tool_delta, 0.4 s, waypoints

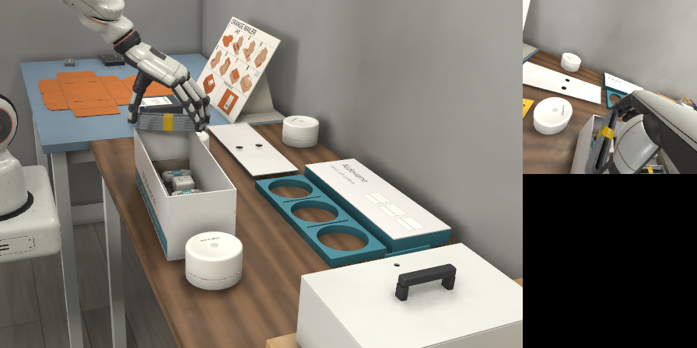R -203 486 1397, 0 100 6, 100 0 -2, 136, tips 21 -17 174, 30 157 174, 6 150 176, -17 146 173, -39 145 147. Base. Camera 655, 2 41 91, 100 -5 0

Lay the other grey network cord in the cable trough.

R500500500500500500499t500501500i499490504m500501500r500500500l500501500 B500500500
